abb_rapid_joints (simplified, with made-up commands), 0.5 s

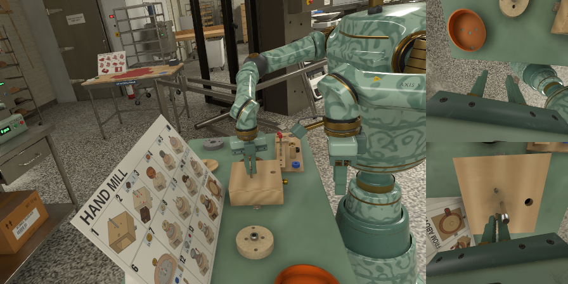R joints 89 1 -102 75 -120 91 -39, 463 42 100, 0 0 -100, -100 5 0, 7. L joints 111 84 -105 132 127 -110 60, 328 356 219, -1 0 -100, -38 -92 0, 40. Torso joints 378. Base. Camera 604 870 598, -4 -91 -41, -98 10 -14
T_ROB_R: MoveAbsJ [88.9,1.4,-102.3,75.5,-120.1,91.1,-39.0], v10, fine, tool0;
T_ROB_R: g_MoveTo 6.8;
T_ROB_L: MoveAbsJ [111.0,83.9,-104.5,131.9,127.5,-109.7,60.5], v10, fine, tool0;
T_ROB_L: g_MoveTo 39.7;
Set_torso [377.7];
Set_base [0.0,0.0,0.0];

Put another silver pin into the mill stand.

T_ROB_R: MoveAbsJ [87.6,1.2,-102.8,74.5,-120.6,89.9,-38.9], v30, fine, tool0;
T_ROB_R: g_MoveTo 0.0;
T_ROB_L: MoveAbsJ [111.0,83.9,-104.6,131.8,127.5,-109.6,60.4], v10, fine, tool0;
Set_base [0.3,0.2,0.0];
